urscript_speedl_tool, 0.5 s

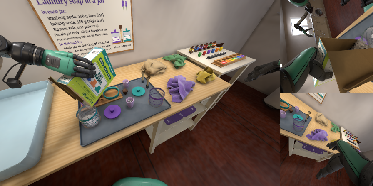R 408 215 234, -1 100 0, -21 0 98, 96, tips 15 -12 123, 21 106 124, 4 106 125, -13 107 122, -28 104 102. L -231 232 364, 33 64 70, -90 -2 45, 49, tips 16 -13 125, 21 -77 125, 4 -77 125, -12 -76 122, -27 -75 109. Base. Head 3 37. Camera 496, 0 70 71, 100 1 0

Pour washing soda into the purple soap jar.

speedl(in_tool([0.000, 0.000, 0.000, 0.00, 0.00, 0.00]), a=5) # right
rq_move(0) # right
set_thumb([0.000, 0.000, 0.000]) # right
set_index([0.000, 0.000, 0.000]) # right
set_middle([0.000, 0.000, 0.000]) # right
set_ring([0.000, 0.000, 0.000]) # right
set_little([0.000, 0.000, 0.000]) # right
speedl(in_tool([0.018, -0.001, -0.022, 0.00, 0.00, 0.00]), a=5) # left
rq_move(166) # left
set_thumb([0.000, 0.000, 0.000]) # left
set_index([0.000, 0.000, 0.000]) # left
set_middle([0.000, 0.000, 0.000]) # left
set_ring([0.000, 0.000, 0.000]) # left
set_little([0.000, 0.000, 0.000]) # left
set_base([0.000, 0.000, 0.001])
set_head([0.00, 0.00])
